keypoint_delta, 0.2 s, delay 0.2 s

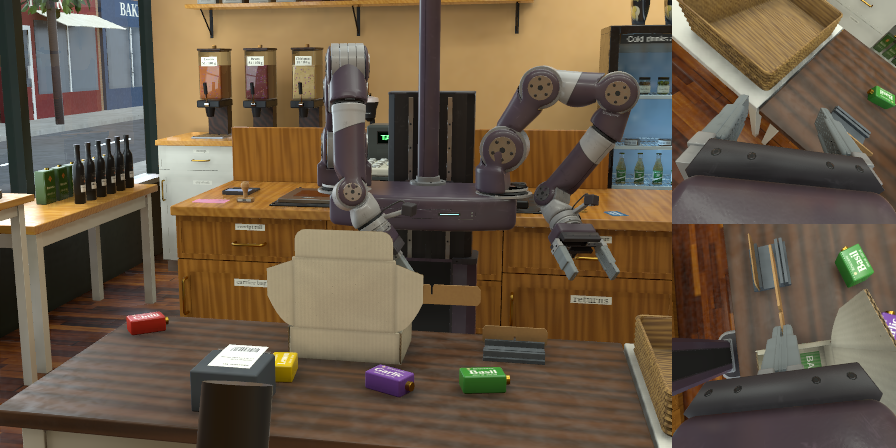R 151 450 1676, 56 82 -13, -21 -1 -98, 2. L 541 450 1764, 22 59 -77, -94 -9 -33, 94. Base. Camera 593, 0 19 98, 100 1 0

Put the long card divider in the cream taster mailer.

R387508516498499496500499505 L500500500499500499499500500 B500500500
